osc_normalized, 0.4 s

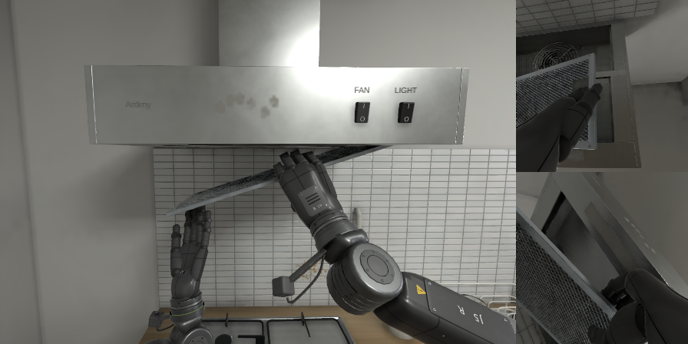R 545 -60 756, 99 4 14, -14 48 86, 25, tips 15 27 124, 21 67 125, 4 67 125, -12 67 121, -28 69 109. L 527 194 653, -30 44 85, -83 31 -46, 29, tips 56 -104 74, 27 -143 97, 4 -153 103, -18 -144 98, -40 -123 85. Base. Head 0 5. Camera 87 2 810, 100 0 -9, 0 -100 0

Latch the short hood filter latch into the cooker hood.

[-0.174, -0.001, -0.007, 0.000, 0.000, 0.000, 0.47, 0.000, 0.000, 0.000, 0.000, 0.000, 0.000, 0.000, 0.000, 0.000, 0.000, 0.000, 0.000, 0.000, 0.000, 0.000, 0.000, 0.000, 0.000, 0.000, 0.000, 0.000, 0.36, 0.000, 0.000, 0.000, 0.000, 0.000, 0.000, 0.005, -0.006, -0.005, -0.001, 0.004, 0.001, 0.000, 0.000, 0.000, 0.000, 0.000, 0.000, 0.000, 0.000]
